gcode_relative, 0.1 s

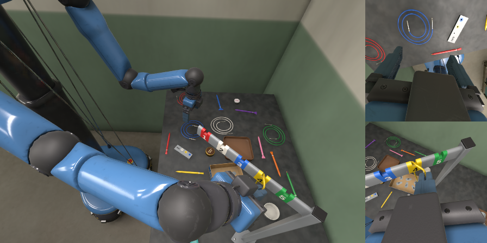R 836 -43 493, 51 61 -61, 85 -48 22, 2. L 507 308 202, 0 0 -100, 0 -100 0, 94. Base. Camera 742 -233 913, -28 53 -80, 87 49 3

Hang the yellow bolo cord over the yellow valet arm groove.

T1 G91 G1 X0.7 Y0.2 Z-5.0 A0.0 B0.0 C0.0 S0.0
